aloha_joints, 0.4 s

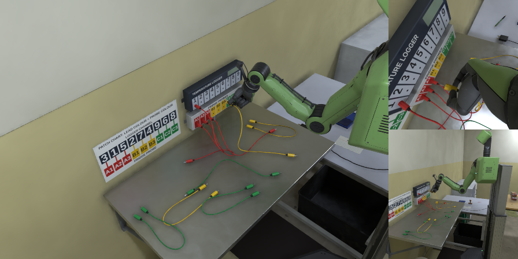R joints 25 6 102 -100 114, 607 -200 188, 60 46 -65, -6 -79 -61, 1, tips 18 35 106, 18 57 108, 6 45 63, -10 43 55. Torso joints 879. Base. Camera 133 830 1030, 41 -64 -65, -87 -48 -8
[0.435, 0.104, 1.774, -1.745, 1.990, 0.01, 0.018, 0.035, 0.106, 0.018, 0.057, 0.108, 0.006, 0.045, 0.063, -0.010, 0.043, 0.055, 0.879, 0.000, 0.000, 0.000]

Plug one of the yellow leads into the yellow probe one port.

[0.502, 0.107, 1.333, -1.516, 2.103, 0.00, 0.021, 0.058, 0.091, 0.023, 0.036, 0.093, 0.006, 0.045, 0.063, -0.010, 0.043, 0.055, 0.879, 0.000, 0.000, 0.000]
